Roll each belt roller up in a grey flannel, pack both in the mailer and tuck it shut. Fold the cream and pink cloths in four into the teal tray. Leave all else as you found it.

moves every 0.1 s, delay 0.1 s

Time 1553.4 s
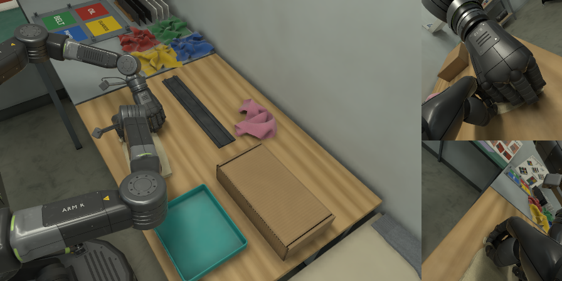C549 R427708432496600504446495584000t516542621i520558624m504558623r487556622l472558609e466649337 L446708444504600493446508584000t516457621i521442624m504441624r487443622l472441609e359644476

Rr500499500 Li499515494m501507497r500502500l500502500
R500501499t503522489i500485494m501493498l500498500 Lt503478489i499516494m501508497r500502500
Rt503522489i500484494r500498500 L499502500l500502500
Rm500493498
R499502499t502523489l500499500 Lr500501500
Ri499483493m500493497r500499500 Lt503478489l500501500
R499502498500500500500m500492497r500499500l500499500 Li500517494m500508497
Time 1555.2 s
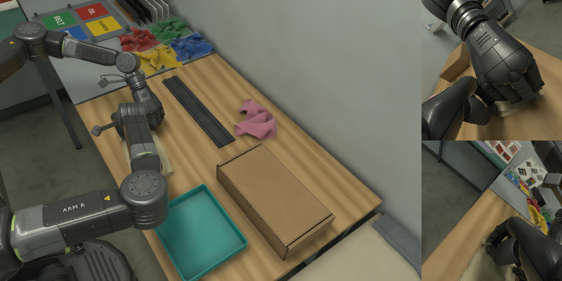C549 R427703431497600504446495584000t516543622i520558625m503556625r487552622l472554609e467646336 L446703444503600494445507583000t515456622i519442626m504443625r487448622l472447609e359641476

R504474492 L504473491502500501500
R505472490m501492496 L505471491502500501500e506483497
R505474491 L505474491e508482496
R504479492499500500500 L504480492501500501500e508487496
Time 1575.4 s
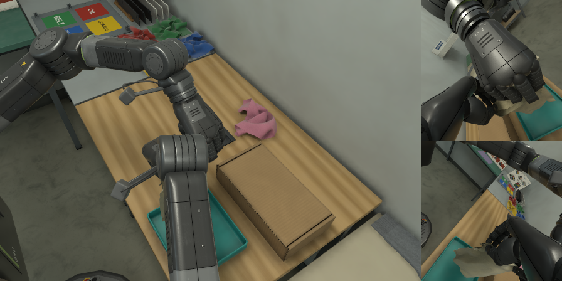C549 R474645352510599511445496584000t516543622i521558626m504555625r487550622l472552609e494622255 L493642364514599505446503584000t516456622i520442626m504443625r487448622l472447609e408611416

R487499508507500490500 L485489507507500490500e478488513
R486500508507500489500 L484489507507500489500e478490513
R485501509507500489500 L483490507507500489500
R486500509507500489500 L483490507507500489500
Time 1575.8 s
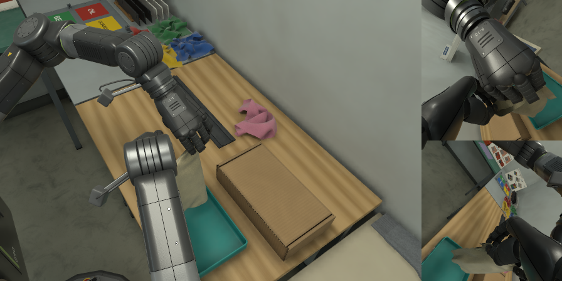C549 R470645355525594521445496583000t516543622i521558626m504555625r487550622l472552609e493619255 L488638367529594515446503584000t516456622i520442626m504443625r487448622l472447609e398606422

R489500507506500491500 L486491506506500491500
R492500505505500494500 L490494504504500494500
R495499503503500497500t502518492i499485494m500494497r500502500l500502500 L495497501502500497500
R498499500t500503499i500494498m500500499r500506500l500505500
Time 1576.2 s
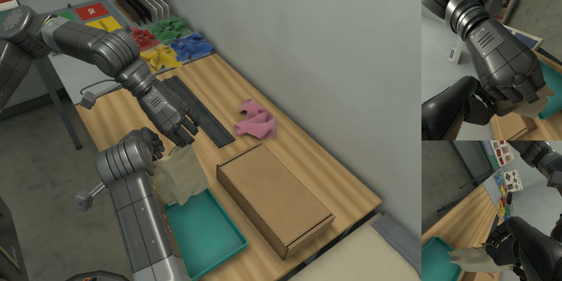C549 R467645358534590527444496583000t516543622i520558626m504555625r487551622l472553609e493618256 L484636369538590521446503584000t516456622i520442626m504443625r487448622l472447609e392604424

Rt499492502i500501499m500504500r500507500l500508500
Rt499490502i501502499m501505500r500508500l500506500 L499499500
Rt499490502i501503500m500505501l500506500
Rt499494501i500503501r500504500l500504500
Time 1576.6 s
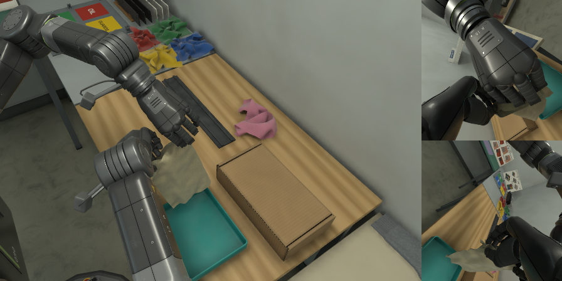C549 R467645358534590527444496583010t515534624i521559625m504560625r487559622l472560609e493618255 L484636369538590521446503584000t516456622i520442626m504443625r487448622l472447609e392604425

Rt500496500i500504500m500503500r500504500l500505500
Rm500502500
Rt500499500i500502500
Rt500498500i500503500m500502500r500503500l500503500
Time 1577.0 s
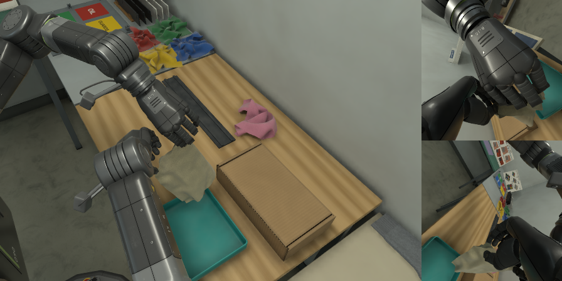C549 R467645358534590527444496583017t515531624i521563625m504563625r487563622l472565609e493618255 L484636369538590521446503584000t516456622i520442626m504443625r487448622l472447609e392604425

Rt500498500m500503500r500503500
Rt500498500i500502500
hold
Rt500497500i500503500m500503500r500503500l500503500
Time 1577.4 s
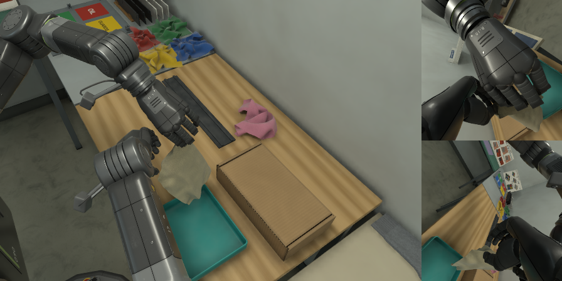C549 R467645358534590527444496583022t515529624i521565625m504566625r487566622l472568609e493618255 L484636369538590521446503584000t516456622i520442626m504443625r487448622l472447609e392604425

Rt500497500
Rt500497500
hold
Rt500497500i500503500m500503500r500502500l500503500
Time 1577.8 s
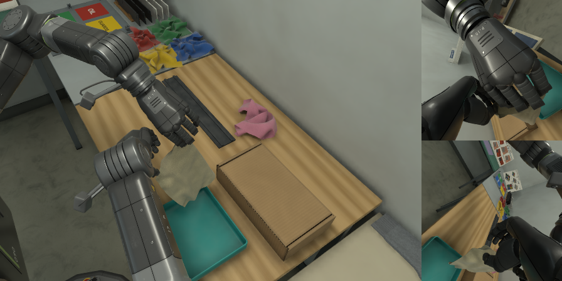C549 R467645358534590527444496583027t515526624i521568625m504568625r487569622l472570609e493618255 L484636369538590521446503584000t516456622i520442626m504443625r487448622l472447609e392604425

Rt500497500r500503500l500504500
hold
Rm500501500
Rt500497500i500503500m500503500r500503500l500502500
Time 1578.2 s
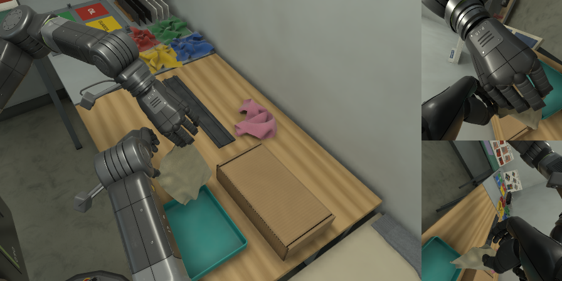C549 R467645358534590527444496583033t515523624i521571625m504571625r487572622l472574609e493618255 L484636369538590521446503584000t516456622i520442626m504443625r487448622l472447609e392604425

Rt500497500m500503500l500503500
Ri500503500
hold
Rt501497500i500502500m500502500r500502500l500502500
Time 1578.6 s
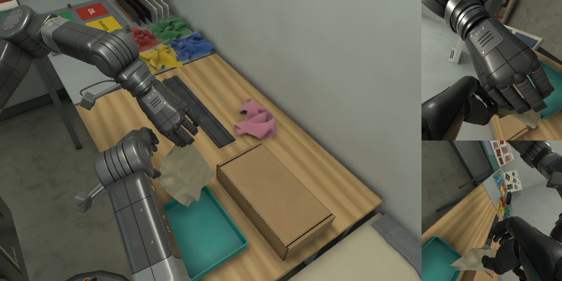C549 R467645358534590527444496583039t514520624i521574625m504574625r487574622l472577609e493618255 L484636369538590521446503584000t516456622i520442626m504443625r487448622l472447609e392604425

Rt501497500i500503500m500503500r500503500l500503500
hold
Rt500498500
hold
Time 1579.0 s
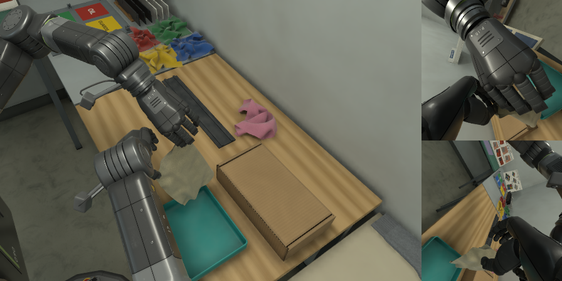C549 R467645358534590527444496583044t515517624i521577625m504577625r487577622l472579609e493618255 L484636369538590521446503584000t516456622i520442626m504443625r487448622l472447609e392604425

hold
hold
hold
hold
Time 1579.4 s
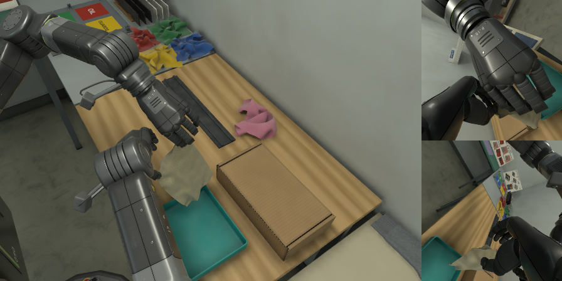C549 R467645358534590527444496583045t515517624i521577625m504577625r487577622l472580609e493618255 L484636369538590521446503584000t516456622i520442626m504443625r487448622l472447609e392604425

R500500500
hold
hold
R499499500500500499500
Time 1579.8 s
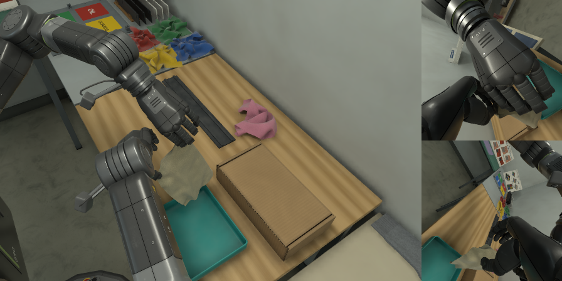C549 R467646358534590527444496583045t515517624i521577625m504577625r487577622l472580609e493618255 L484636369538590521446503584000t516456622i520442626m504443625r487448622l472447609e392604425

hold
hold
hold
hold
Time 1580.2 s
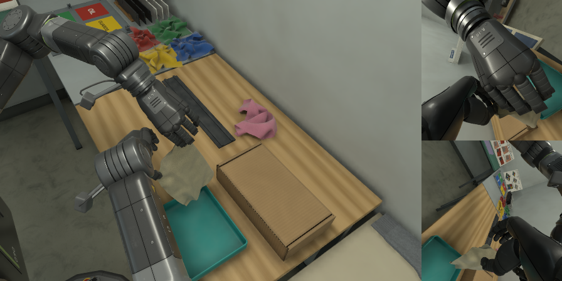C549 R467646358535590527444496583045t515517624i521577625m504577625r487577622l472580609e493618256 L484636369538590521446503584000t516456622i520442626m504443625r487448622l472447609e392604425

Rm500501500r500501500 L499499501
R497501501t500499500i500501500 L501499505
R495504503500501499500t500498500i500502500m500502500r500502500l500502500 L504499510
R494508505501501498500 L507498515
R494510507501502497500i500502500m500502500r500502500 L508498518
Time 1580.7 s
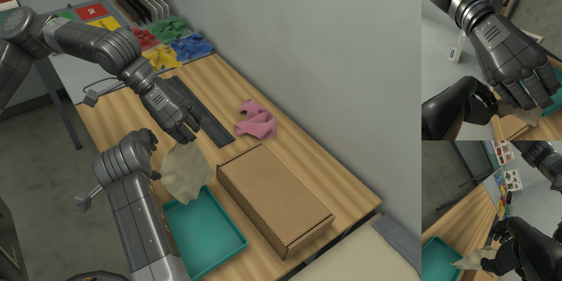C549 R466648359536589528445497583048t515515624i521578625m504578625r487579622l472581609e493618257 L486636373538590521446503584000t516456622i520442626m504443625r487448622l472447609e393606425

R494510508501502497500t500499500 L508499519
R493511508501502498500t500498500r500502500l500501500 L507499519e500504502
R493512511501502498500i500501500m500501500 L505499519
R495514514502502497500t500498500i500502500m500501500r500502500l500502500e501499515 L503498520
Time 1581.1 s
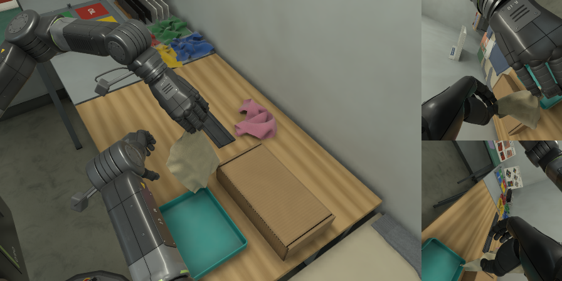C549 R464653363540587527448497585051t515514624i521579625m504580625r487580622l472582609e493618262 L490636381538590521446503584000t516456622i520442626m504443625r487448622l472447609e393608426

R495515516502502497500m500501500 L502499521
R496515517502503497500t500498500i500502500m500502500l500502500 L501499521501500499500
R497513516t500499500 L500499517
R498510512501502499500 L500499513
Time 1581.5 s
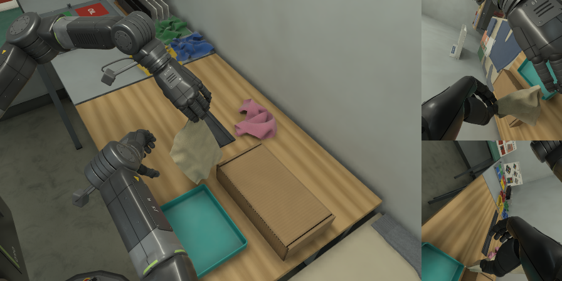C549 R463659370544585528450497587055t515512624i521582625m504582625r487582622l472584609e494619269 L491636390539590522447503584000t516456622i520442626m504443625r487448622l472447609e391611428

R499504506501501499500 L500499506
R499501501
hold
hold
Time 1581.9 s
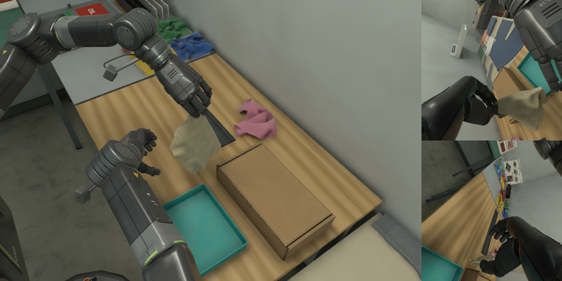C549 R463661372545585528451497587055t515512624i521582625m504582625r487582622l472584609e494619271 L491636392539590522447503585000t516456622i520442626m504443625r487448622l472447609e391611428

hold
hold
hold
hold
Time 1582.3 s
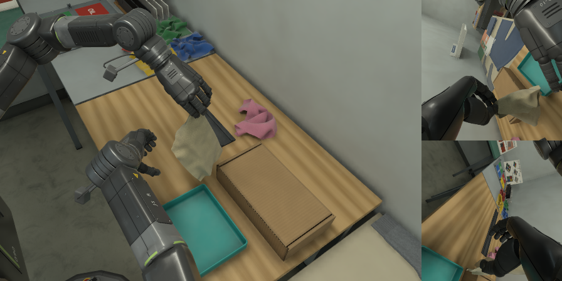C549 R463661372545585528451497587055t515512624i521582625m504582625r487582622l472584609e494619271 L491636392539590522447503584000t516456622i520442626m504443625r487448622l472447609e391611428

L500499498
hold
hold
hold
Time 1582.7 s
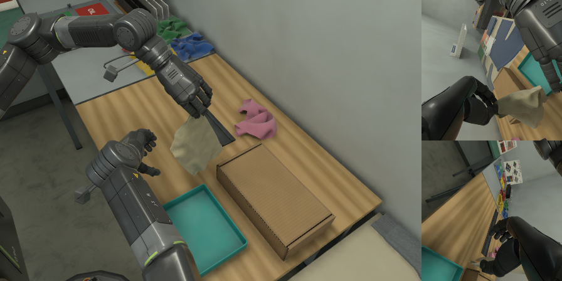C549 R463661372545585528451497587055t515512624i521582625m504582625r487582622l472584609e494619271 L491636391539590522447503584000t516456622i520442626m504443625r487448622l472447609e392611428

hold
hold
hold
hold
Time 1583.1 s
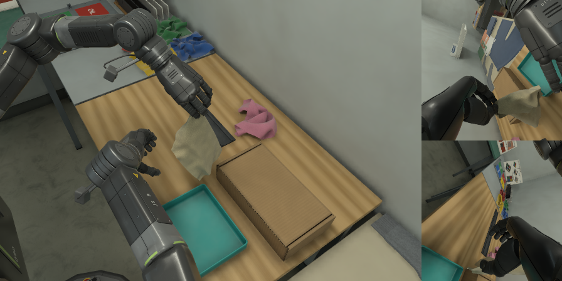C549 R463661372545585528451497587055t515512624i521582625m504582625r487582622l472584609e494619271 L491636391539590522447503584000t516456622i520442626m504443625r487448622l472447609e392611428

hold
hold
hold
hold
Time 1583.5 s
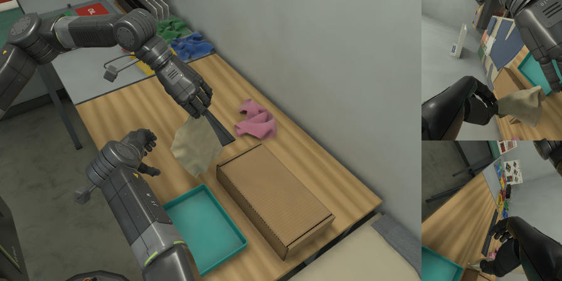C549 R463661372545585528451497587055t515512624i521582625m504582625r487582622l472584609e494619271 L491636391539590522447503584000t516456622i520442626m504443625r487448622l472447609e392611428

hold
hold
hold
hold
